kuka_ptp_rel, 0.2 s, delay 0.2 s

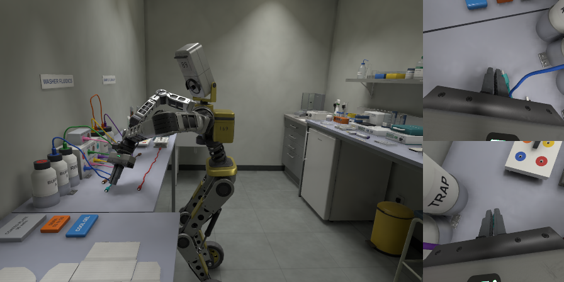R joints 107 25 -122 100 -106 86 -48, 501 -196 61, 32 -47 -82, -83 -56 0, 5. L joints 110 65 -126 120 -123 88 -59, 420 389 52, 25 51 -82, 89 -45 -1, 5. Torso joints 381. Base. Camera 63 1418 489, -5 -97 -24, -100 4 3

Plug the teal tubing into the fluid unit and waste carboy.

R: PTP_REL {A1 -0.56, A2 -0.62, A3 0.24, A4 -0.50, A5 0.25, A6 -0.17, A7 0.14}
R: GRIP(28.1)
L: PTP_REL {A1 -1.64, A2 -1.81, A3 -0.07, A4 -1.18, A5 -0.82, A6 -0.85, A7 1.69}
L: GRIP(28.1)
